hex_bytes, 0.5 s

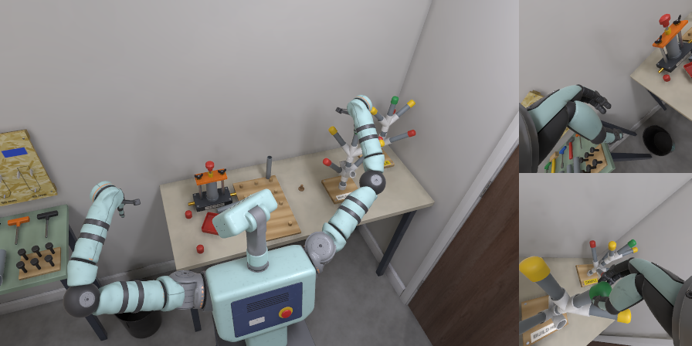R 449 1030 1263, 0 100 1, 60 0 80, 22, tips 13 23 104, 21 57 105, 6 59 104. L -434 1055 834, 0 100 0, 31 0 -95, 40, tips 12 -13 105, 20 -66 106, 5 -65 105. Base. Camera 1417, 2 72 69, 100 -3 0

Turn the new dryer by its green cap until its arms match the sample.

8017FB7A7800800800E937F679F85681184282480583F8238007FA8038008008007F1800800800800800800800800800800800800
